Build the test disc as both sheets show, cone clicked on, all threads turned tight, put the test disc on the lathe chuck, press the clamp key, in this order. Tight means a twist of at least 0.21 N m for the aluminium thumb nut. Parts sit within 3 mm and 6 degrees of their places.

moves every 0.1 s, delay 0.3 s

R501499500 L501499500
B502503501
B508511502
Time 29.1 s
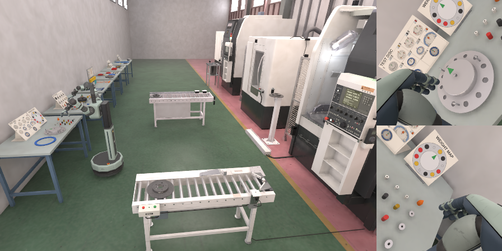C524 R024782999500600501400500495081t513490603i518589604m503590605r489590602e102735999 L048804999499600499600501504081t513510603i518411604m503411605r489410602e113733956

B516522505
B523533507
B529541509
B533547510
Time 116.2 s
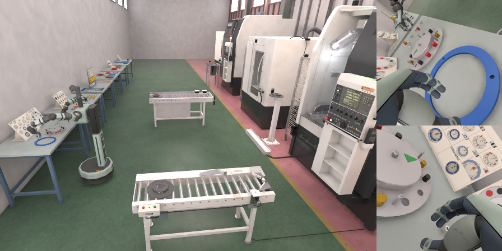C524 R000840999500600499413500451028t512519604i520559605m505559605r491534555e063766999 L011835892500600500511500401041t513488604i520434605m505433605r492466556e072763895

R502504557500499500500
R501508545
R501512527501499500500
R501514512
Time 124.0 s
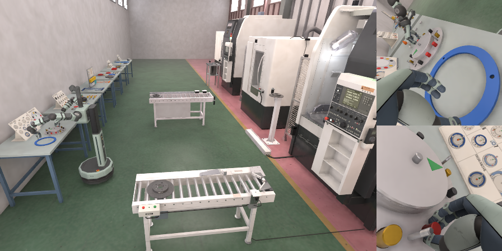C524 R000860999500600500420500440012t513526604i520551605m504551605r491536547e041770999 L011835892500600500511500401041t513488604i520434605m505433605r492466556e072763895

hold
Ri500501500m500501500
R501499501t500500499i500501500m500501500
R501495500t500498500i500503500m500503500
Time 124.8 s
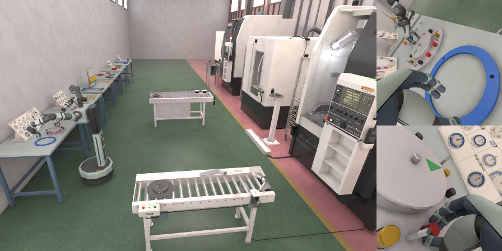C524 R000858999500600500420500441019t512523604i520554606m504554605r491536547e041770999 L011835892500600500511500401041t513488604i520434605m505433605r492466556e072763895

R489462514500513500500r500499504
R478473526500519500500r500499504
R469487536500523499500e501499501
R465497541500524499500
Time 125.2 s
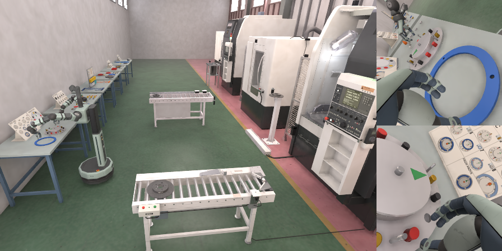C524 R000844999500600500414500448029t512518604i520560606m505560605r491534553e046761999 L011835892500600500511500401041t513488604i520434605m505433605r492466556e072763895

R465501540500524500500
R470504534501525501500
R478508527501524500500
R488512516500520500500
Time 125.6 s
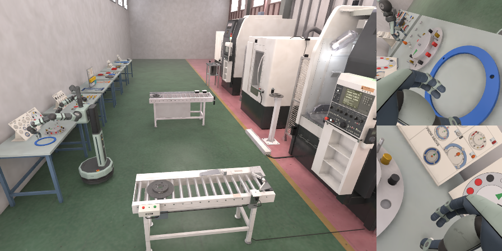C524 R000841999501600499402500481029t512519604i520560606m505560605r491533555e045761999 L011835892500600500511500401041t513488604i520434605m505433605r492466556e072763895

R496513506500516501500
R500508502501509501500
R501503501
R501500501500500500500
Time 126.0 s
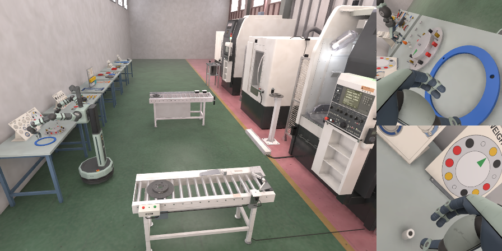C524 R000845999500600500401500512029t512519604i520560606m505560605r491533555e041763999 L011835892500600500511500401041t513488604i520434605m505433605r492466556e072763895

hold
R501500500t500499500i500501500m500501500
R500508500
R499517499
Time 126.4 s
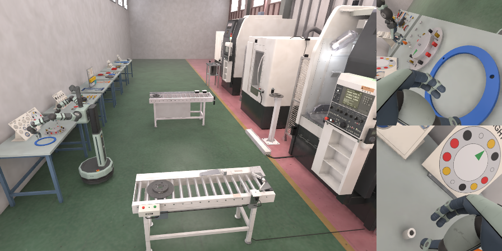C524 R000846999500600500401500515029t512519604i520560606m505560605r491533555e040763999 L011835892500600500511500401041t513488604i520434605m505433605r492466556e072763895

R499523499
R499524499
R500522500
R501518500
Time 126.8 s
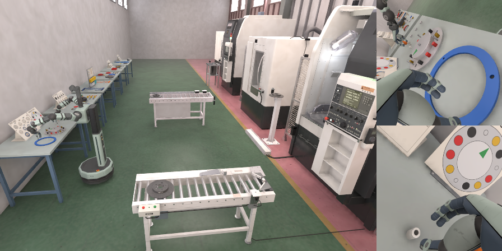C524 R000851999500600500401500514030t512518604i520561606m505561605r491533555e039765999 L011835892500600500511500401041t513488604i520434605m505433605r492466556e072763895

R501512501e496512498
R501508501
hold
R501501500
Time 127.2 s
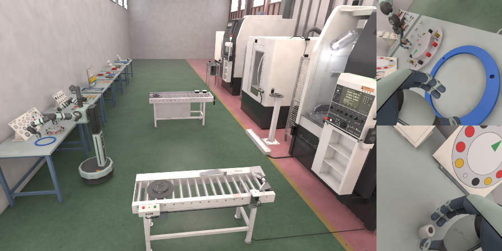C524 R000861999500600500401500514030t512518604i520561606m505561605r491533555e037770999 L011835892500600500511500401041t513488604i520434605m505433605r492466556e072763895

hold
hold
R502499500t500502500i500497500m500498500
R502500500t500505500i500493500m500495500
Rm500495500
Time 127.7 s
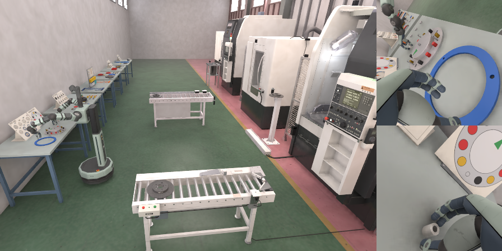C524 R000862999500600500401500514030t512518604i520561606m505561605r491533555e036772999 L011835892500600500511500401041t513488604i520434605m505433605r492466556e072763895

Rt500505500i500493500m500495500
Rt500504500i499493500m500495500
Rt500504500i499493500m500495500
Rt500504500m500495500
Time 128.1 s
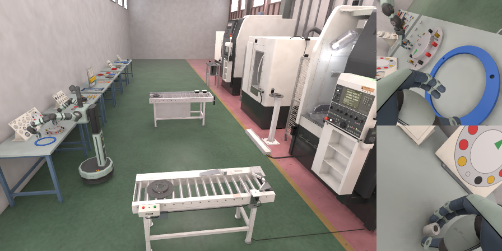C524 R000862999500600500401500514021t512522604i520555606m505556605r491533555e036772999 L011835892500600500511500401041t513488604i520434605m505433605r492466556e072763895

Rt500499500i500498499m500495500
R501496501t501504499i500496498m500499499
R501492501t501510497i499494498m500497498r500501498
R502484501t502514496i499494498r500500497
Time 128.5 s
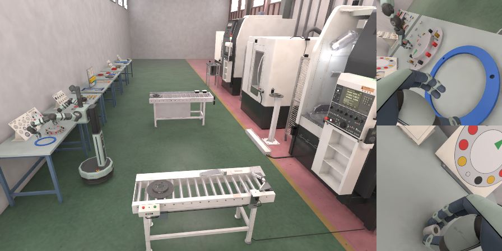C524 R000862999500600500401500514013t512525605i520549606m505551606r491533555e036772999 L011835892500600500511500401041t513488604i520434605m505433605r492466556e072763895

R502477500500502500500i499494498m499496498
R503469499500509500500i499493498m499495498r500500498
R508466495500517500500r500500498
R521471484500526499500i498492497r500500498
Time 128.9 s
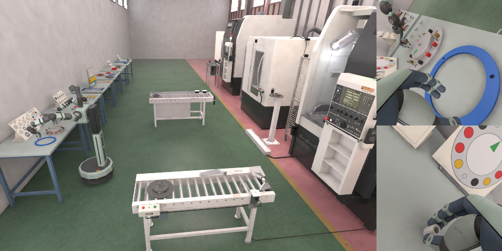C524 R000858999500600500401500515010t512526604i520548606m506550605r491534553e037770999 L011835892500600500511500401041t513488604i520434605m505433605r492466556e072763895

R534479473500532499500t501513496i498492497m500494497r500500498
R541489467501534500500t502515495i498491497m500493497r500500498e489483442
R543496467501535500500r500501498e493482431
R541499470501535500500r500501498e499485431
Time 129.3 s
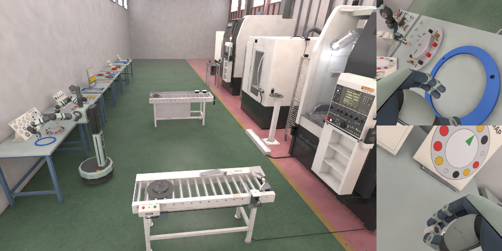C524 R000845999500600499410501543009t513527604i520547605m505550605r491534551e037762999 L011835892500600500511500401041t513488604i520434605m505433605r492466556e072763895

R538500473501534499500t502515495e504491437
R532502478500529499500e506496448
R525504483500523500500i497492496r500501499e507499460
R516506490500513500500t502513496i497493497m500494498e504502474
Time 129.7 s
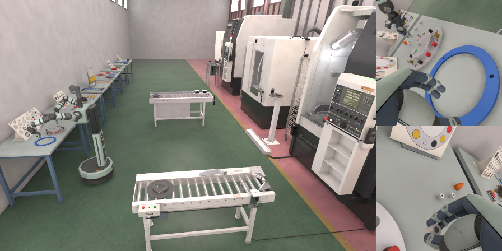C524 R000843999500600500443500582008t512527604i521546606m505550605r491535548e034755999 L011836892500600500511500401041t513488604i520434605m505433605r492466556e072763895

R509508495500504499500t502510497i498494497m500495498r500501499e502503485
hold
R502502500
hold
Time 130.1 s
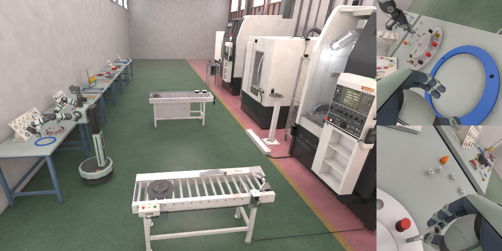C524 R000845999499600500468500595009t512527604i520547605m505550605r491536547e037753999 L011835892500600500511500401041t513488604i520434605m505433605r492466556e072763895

hold
R500503501
R499508501e499505493
R500513501e501504489
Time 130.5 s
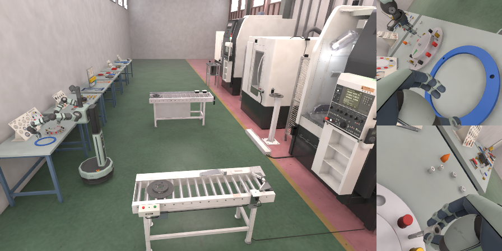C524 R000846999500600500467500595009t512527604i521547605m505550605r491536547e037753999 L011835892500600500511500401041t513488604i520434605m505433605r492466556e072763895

R501515501e501505488
R501515501e500507489
R501515501e499509491
R501514501
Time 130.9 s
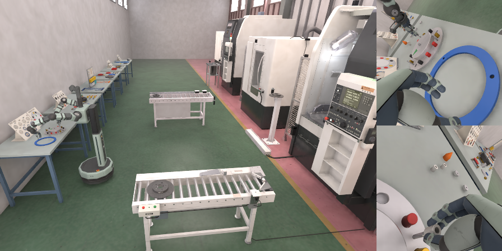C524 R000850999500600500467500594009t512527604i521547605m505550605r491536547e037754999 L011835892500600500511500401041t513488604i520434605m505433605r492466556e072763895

R501512502
R501509502
R501506501
hold
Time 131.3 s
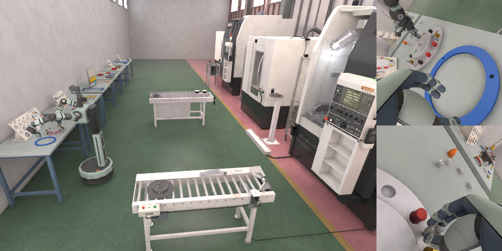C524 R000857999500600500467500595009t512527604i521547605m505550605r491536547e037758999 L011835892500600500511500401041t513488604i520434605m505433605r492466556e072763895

R501500501
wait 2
R501500501t501505499i499497499m500497499
Rt501500500i500499500m500499500
R501500501t500499500i500501500m500501500
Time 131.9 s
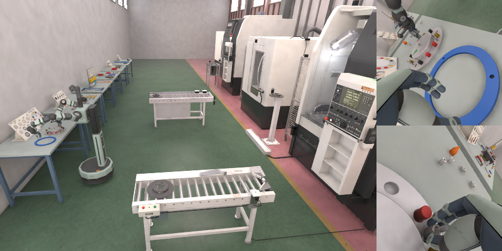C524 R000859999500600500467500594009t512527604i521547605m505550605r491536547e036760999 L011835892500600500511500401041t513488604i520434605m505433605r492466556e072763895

hold
Rt500500499i500501500m500502500
R501499501t500499500i500501500m500502500
R501494501t500495500i500506500m500505500
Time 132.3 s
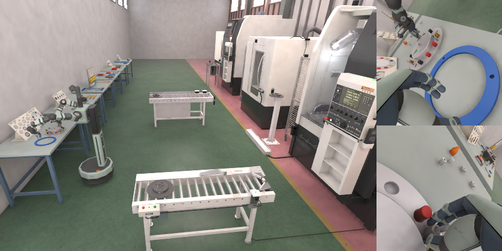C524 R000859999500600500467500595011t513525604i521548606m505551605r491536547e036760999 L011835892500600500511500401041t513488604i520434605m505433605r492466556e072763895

R501488501i499509499m500505500r500499504
R501479502t500497500i499508500
R500470503500499500500r500500505
R494463511500493500500t500501500r500499505
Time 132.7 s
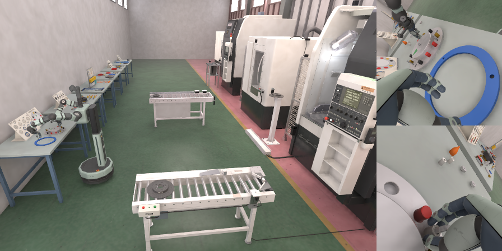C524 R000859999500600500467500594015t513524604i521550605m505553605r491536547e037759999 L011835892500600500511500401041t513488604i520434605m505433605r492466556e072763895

R486463522500486500500
R476476535500479500500r500499503
R468491544499475500500
R464498549499473500500
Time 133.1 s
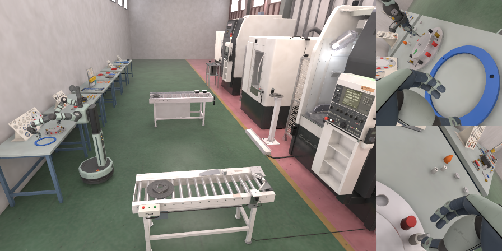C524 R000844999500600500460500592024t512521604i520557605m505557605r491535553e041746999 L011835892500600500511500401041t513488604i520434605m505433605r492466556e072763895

R464499549500472500500
R465499548500472501500
R466500547499472501500m501500500
R470504541499472501500
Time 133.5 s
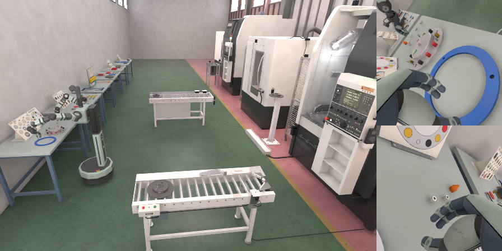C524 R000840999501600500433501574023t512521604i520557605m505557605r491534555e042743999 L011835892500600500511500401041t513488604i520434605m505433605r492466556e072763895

R476508534500473501500
R486513521500477501500
R495514509500482501500
R499508502500490501500
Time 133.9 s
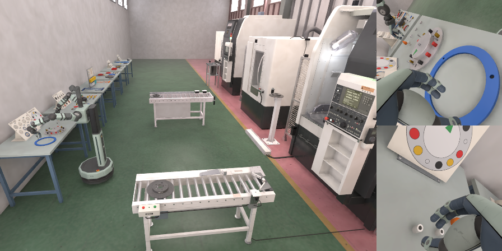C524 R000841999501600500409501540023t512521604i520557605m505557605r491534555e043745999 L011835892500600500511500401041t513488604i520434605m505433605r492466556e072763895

R501502500
hold
hold
R501500501
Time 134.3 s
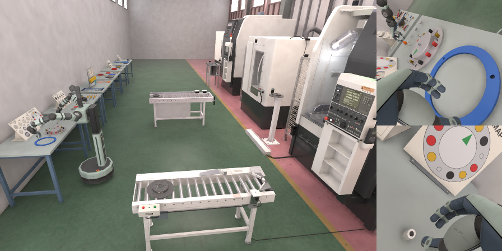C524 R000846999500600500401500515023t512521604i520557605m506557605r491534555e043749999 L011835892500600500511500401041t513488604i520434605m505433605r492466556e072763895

hold
hold
R501501500
hold
hold
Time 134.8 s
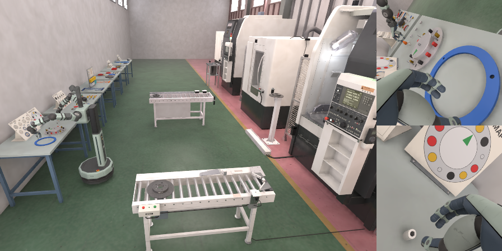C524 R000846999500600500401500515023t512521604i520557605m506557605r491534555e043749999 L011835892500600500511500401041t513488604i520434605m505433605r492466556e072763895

hold
R500507501t500496500i500504500m500504500
R500516501
R499523500i500503500
R498524500
